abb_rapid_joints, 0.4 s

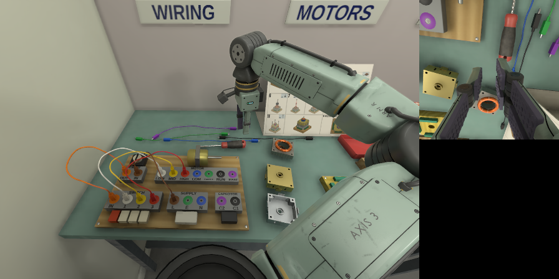R joints 66 112 -77 102 109 -101 123, 688 -110 141, 1 -11 -99, 99 12 0, 19. Torso joints 619. Base. Camera 238 2 504, 73 2 -69, 2 -100 0
MoveAbsJ [65.8,111.7,-77.4,102.2,108.7,-100.6,122.5], vmax, fine, tool0;
g_MoveTo 19.2;
Set_torso [619.4];
Set_base [0.0,0.0,0.0];

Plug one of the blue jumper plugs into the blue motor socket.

MoveAbsJ [55.6,112.4,-92.6,94.7,92.1,-100.0,125.8], vmax, fine, tool0;
Set_base [0.0,0.1,0.0];
